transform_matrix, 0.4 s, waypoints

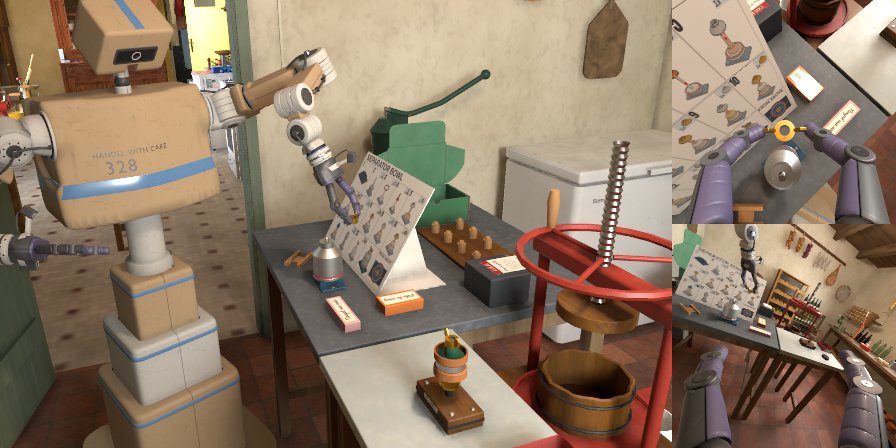R 359 -233 1062, 55 83 -9, 78 -47 41, 126, tips 0 -74 146, 0 74 147. L 487 341 1022, 43 24 -87, 48 -88 0, 43, tips 0 31 146, 0 -29 146. Base. Camera 1465 -513 1492, -72 59 -36, 64 77 -3
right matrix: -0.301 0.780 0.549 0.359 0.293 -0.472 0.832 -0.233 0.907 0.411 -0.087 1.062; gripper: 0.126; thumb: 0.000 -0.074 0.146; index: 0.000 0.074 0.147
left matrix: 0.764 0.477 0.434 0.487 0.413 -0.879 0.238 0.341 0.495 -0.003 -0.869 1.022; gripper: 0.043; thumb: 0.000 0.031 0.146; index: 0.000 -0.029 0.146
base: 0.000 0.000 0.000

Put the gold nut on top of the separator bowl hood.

right matrix: -0.300 0.781 0.548 0.358 0.293 -0.472 0.832 -0.233 0.908 0.410 -0.087 1.062
left matrix: 0.771 0.405 0.491 0.448 0.340 -0.914 0.220 0.325 0.538 -0.002 -0.843 0.997; gripper: 0.028; thumb: 0.000 0.016 0.142; index: 0.000 -0.008 0.140
